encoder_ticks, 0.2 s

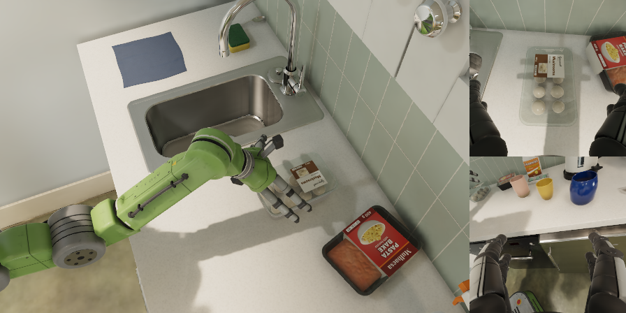R joints 8 -21 68 68 80 -101 81, 577 -74 89, 47 69 -55, 72 -66 -21, 126, tips 18 -74 147, 18 74 147, -18 74 147, -18 -74 147. L joints 45 14 54 52 27 -96 122, 536 665 104, 42 47 -78, 75 -66 0, 126, tips 18 101 127, 18 -102 128, -18 -102 128, -18 102 128. Torso joints 699. Camera 670 167 936, -25 51 -82, 92 40 -4
2136,1811,2820,2825,2959,900,2975,126,18,-74,147,18,74,147,-18,74,147,-18,-74,147,2559,2203,2660,2641,2354,951,3439,126,18,101,127,18,-102,128,-18,-102,128,-18,102,128,699

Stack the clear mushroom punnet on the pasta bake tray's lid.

2135,1812,2819,2824,2958,901,2975,126,18,-74,147,18,74,147,-18,74,147,-18,-74,147,2561,2223,2632,2623,2345,983,3423,126,18,94,134,18,-94,133,-18,-94,133,-18,94,133,699
